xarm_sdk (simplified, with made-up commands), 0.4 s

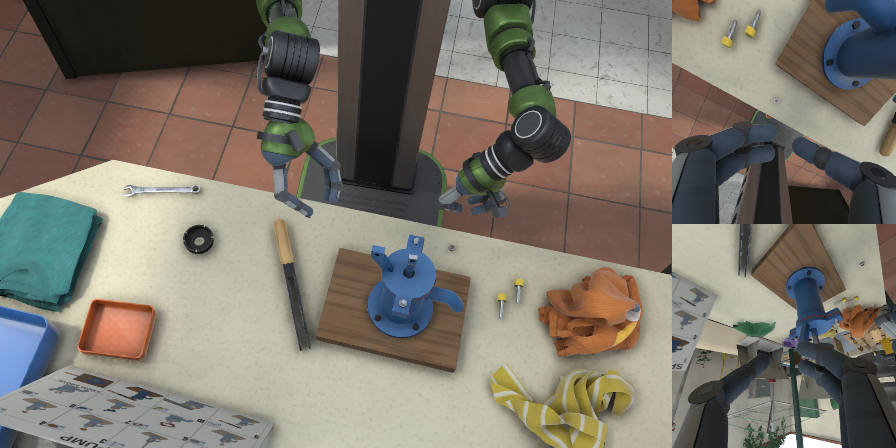R 514 -54 326, 48 53 -71, -74 67 0, 30, tips 0 -24 146, 12 22 146, -12 23 147. L 400 208 178, 3 -8 -100, 41 -91 8, 15, tips 0 17 129, 12 -15 130, -12 -16 130. Camera 1038 64 1277, -45 -8 -89, -18 98 1
right.set_servo_cartesian([514.4, -54.4, 326.1, -179.7, 45.1, -131.7])
right.set_gripper_position(201)
right.move_thumb(0.0, -24.4, 145.9)
right.move_index(11.5, 22.4, 146.3)
right.move_middle(-11.5, 22.7, 146.9)
left.set_servo_cartesian([400.5, 207.7, 178.0, 175.2, 0.1, 24.4])
left.set_gripper_position(101)
left.move_thumb(0.0, 16.6, 128.8)
left.move_index(11.5, -15.3, 130.1)
left.move_middle(-11.5, -15.7, 130.1)

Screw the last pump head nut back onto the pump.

right.set_servo_cartesian([515.2, -54.1, 325.7, -179.7, 45.1, -131.7])
right.set_gripper_position(203)
right.move_index(11.5, 22.5, 146.2)
right.move_middle(-11.5, 22.8, 146.8)
left.set_servo_cartesian([400.4, 206.6, 62.7, 175.3, -0.1, 24.4])
left.set_gripper_position(108)
left.move_thumb(0.0, 17.7, 129.7)
left.move_index(11.5, -16.2, 131.0)
left.move_middle(-11.5, -16.7, 130.9)
